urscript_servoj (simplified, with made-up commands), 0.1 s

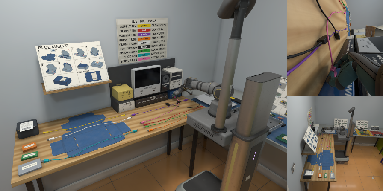R joints -10 92 -70 63 -49 -88 19, 631 -92 22, 57 -1 -82, 4 100 2, 5, tips 18 25 91, 15 47 92, 5 38 53. Torso joints 580. Base. Camera -615 1005 753, 78 -47 -40, -52 -85 -1
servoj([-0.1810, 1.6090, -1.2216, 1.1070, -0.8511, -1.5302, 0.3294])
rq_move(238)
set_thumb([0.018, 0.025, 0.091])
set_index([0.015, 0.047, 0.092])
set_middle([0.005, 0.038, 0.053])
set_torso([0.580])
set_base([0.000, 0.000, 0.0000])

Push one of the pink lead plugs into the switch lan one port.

servoj([-0.1929, 1.6048, -1.2200, 1.1378, -0.8519, -1.5430, 0.3152])
rq_move(255)
set_thumb([0.016, 0.043, 0.081])
set_index([0.019, 0.030, 0.080])
set_middle([0.005, 0.038, 0.052])
